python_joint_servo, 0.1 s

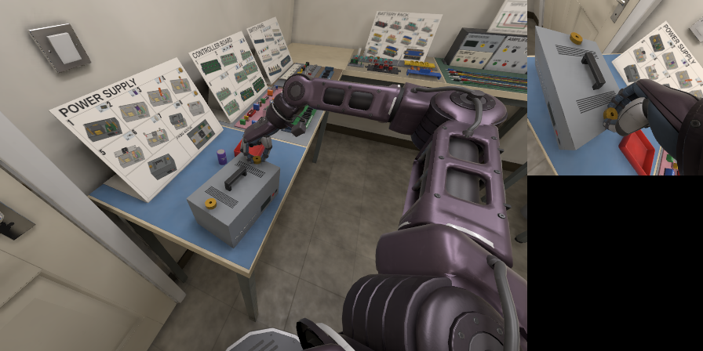R joints 112 68 -112 101 117 -55 -34, 483 -239 128, -1 0 -100, 52 85 0, 17, tips 13 25 104, 20 54 106, 5 54 105, -8 35 48, -18 34 44. Torso joints 601. Base. Head -31 46. Camera 120 -44 484, 60 -36 -72, -51 -86 0
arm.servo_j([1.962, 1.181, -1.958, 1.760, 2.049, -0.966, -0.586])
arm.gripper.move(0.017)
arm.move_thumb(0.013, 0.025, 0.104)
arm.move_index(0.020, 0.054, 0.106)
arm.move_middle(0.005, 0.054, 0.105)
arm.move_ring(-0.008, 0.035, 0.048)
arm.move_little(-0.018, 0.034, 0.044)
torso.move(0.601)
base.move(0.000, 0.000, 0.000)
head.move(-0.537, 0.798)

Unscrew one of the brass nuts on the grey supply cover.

arm.servo_j([1.884, 1.070, -1.898, 1.544, 2.295, -1.216, -1.138])
arm.gripper.move(0.002)
arm.move_thumb(0.014, 0.035, 0.101)
arm.move_index(0.019, 0.047, 0.103)
arm.move_middle(0.005, 0.047, 0.102)
arm.move_ring(-0.009, 0.036, 0.047)
arm.move_little(-0.018, 0.035, 0.043)
